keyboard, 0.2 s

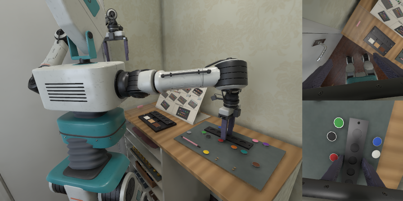R 374 455 665, 0 100 0, 80 0 60, 58. L -227 44 997, 0 100 0, 97 0 -25, 128. Base. Camera 480, -2 33 94, 100 7 0

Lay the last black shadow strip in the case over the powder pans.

R> f1 x16
